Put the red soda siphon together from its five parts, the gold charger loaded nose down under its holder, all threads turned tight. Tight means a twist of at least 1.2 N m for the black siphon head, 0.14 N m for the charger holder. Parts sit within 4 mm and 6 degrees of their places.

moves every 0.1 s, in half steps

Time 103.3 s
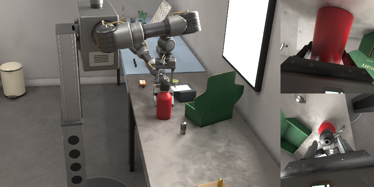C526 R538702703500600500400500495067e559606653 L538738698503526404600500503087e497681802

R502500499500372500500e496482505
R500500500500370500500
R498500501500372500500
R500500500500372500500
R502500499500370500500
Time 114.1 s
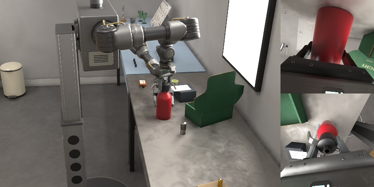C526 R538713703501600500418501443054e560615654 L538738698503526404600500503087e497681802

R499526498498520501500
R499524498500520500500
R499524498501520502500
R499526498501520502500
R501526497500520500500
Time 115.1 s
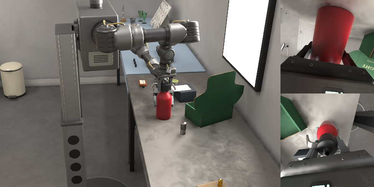C526 R538715703500600500406500467054e560618653 L538738698502526404600500502086e497681802

R502530499500522500500
R502530499500520500500
R502530499500518500500
R504502502500500500500 L503502501500500500500
hold
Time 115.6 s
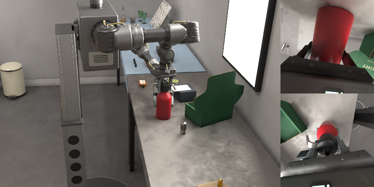C526 R538715703500600500404500473054e560618653 L538738698502526404600500502086e497681802

hold
hold
hold
R500500500500500500500
hold
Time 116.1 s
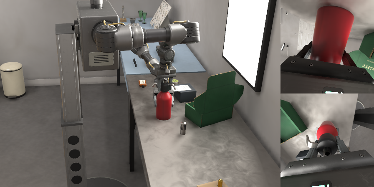C526 R538715703500600500404500472054e560618653 L538738698502526404600500502086e497681802

hold
hold
R501500502500500500513
hold
hold
hold
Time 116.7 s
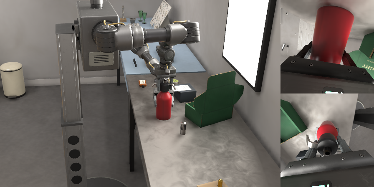C526 R538715703500600500404500472067e560618653 L538738698502526404600500502086e497681802

R502498499
R502480499
R502458499
R500434500
R501422497500498500479
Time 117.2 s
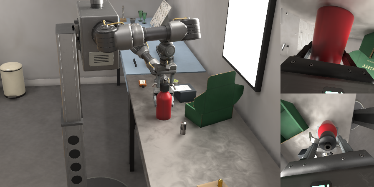C526 R538708703500600500404500472067e560613652 L538738698502526404600500502086e497681802

R507420477500496500500e499430466
R518430448500494500500e495416445
R529462411498492501500e501436411
R537494385498488501500e506476388
R541518372499486503500e506508369
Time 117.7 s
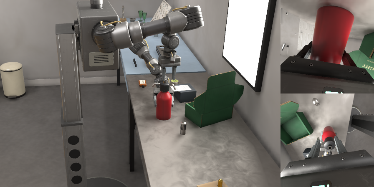C526 R543695688500600500406500466046e560598636 L538738698502526404600500502086e497681802

R542526373501484502500e499516364
R541530372500484500500e491528362
R541532372499484498500e482536367
R542532373499482498500
R543532375500482500500
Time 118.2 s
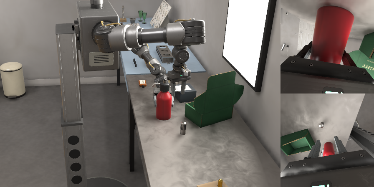C526 R553702656500600501412500453046e557605602 L538738698502526404600500502086e497681802

R540534374500482500500
R540534374500480500500
R539532377499480498500e447518406
R541532376499480498500
R543532375499480498500
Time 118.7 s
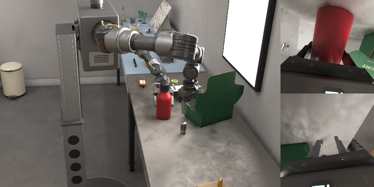C526 R563710625500600501421500439046e544611575 L538738698502526404600500502086e497681802

R542534373500478500500e443534427
R541532376500480500500e447536438
R540534374497480499500
R542532373497480499500
R541532376499480498500
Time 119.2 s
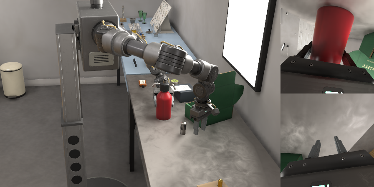C526 R573718593500600500432500427046e532618561 L538738698502526404600500502086e497681802

R542532373500482500500
R542534373499482498500
R542534378499484498500
R542532378499484498500e517536513
R540534383499486498500e527546526
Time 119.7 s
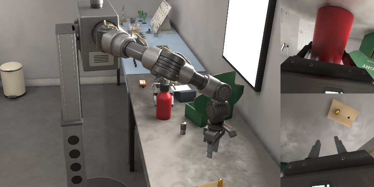C526 R583726561500600501443500418046e531624561 L538738698502526404600500502086e497681802

R537540393500488500500e539556547
R529546420499490498500
R521548453
R512536481
hold
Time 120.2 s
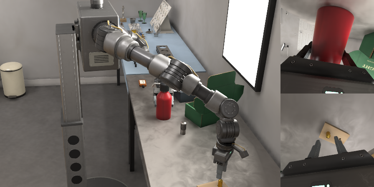C526 R589737544500600501449500414046e539637571 L538738698502526404600500502086e497681802

R503504501
hold
R501502502
R501508502500500500487
R499524498
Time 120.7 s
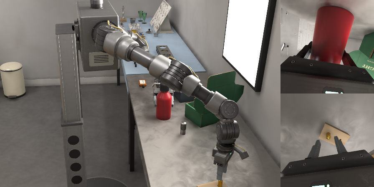C526 R589738544500600500449500414046e539638571 L538738698502526404600500502086e497681802

R500542496
R500552496
R501548497498500501500
R502528499
hold
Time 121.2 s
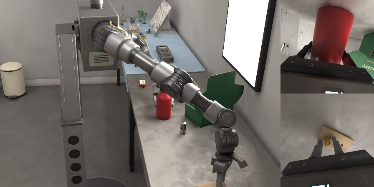C526 R589747543500600500449500414033e541650579 L538738698502526404600500502086e497681802

R500500500
R500500500500498500467
hold
R501500502500500500500
R500500500
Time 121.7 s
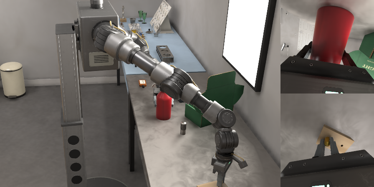C526 R589748543500600500450500414017e541650578 L538738698502526404600500502086e497681802

hold
hold
hold
hold
R501476502
R501450502
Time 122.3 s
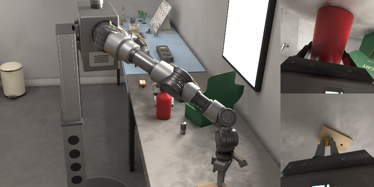C526 R589745543500600500449500414017e541648577 L538738698502526404600500502086e497681802

R500416507500496500500
R493398520501492502500
R483394550501486502500
R475402580501482502500e444422436
R467418605501478502500e446444448
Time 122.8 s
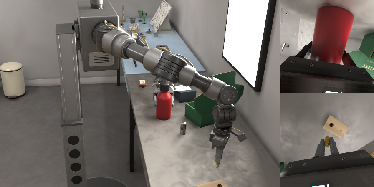C526 R586721554500600499458500409017e532625562 L538738698502526403600500502086e497681802

R463434619501476502500e463458464
R461450627501474502500e480464482
R460456630501474502500
R460458633501472502500
R459460631501472502500
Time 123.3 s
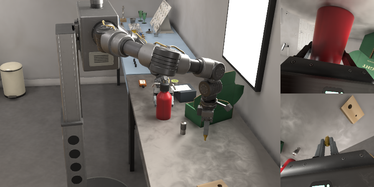C526 R576708585501600499480499402017e527617557 L538738698502526403600500502086e497681802

R460460630501472502500
R460460633501470502500e538468533
R458460634502470503500e549450552
R459460631502470503500e553448559
R457460632502470503500e557454573
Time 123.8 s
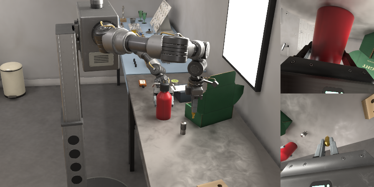C526 R566698616501600499505499400017e536609566 L538738698502526403600500502086e497681802

R458458634501468502500e560448586
R459460631501468502500e558444598
R459458631501470502500e555446609
R459460631501470502500e550454612
R459460628501470502500e543458616
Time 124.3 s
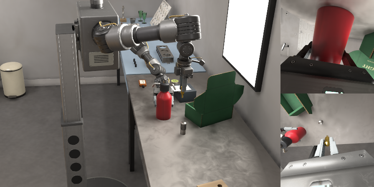C526 R555688649501600500532499405017e550596590 L538738698502526403600500502086e497681802

R459458628501472502500e534460621
R459458628501472502500e526460626
R459460628501474502500e516462630
R460460630501474502500e507462630
R460462630501476502500e496468632
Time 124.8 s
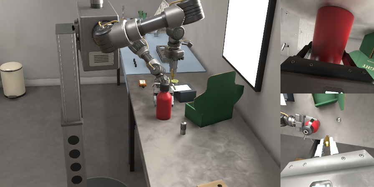C526 R545677681500600500553500415017e556586622 L538738698502526403600500502086e497681802

R461474627500476500500e493478630
R465512611500480500500e496506619
R474550590500482500500
R485570553503486501500
R494564522
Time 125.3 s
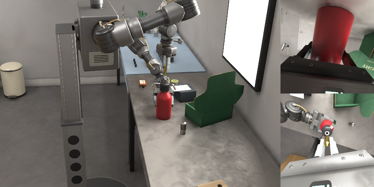C526 R538684703500600500565500424017e555589650 L538738698502526403600500502086e497681802

R502540499502498499500
hold
hold
R500500500
hold
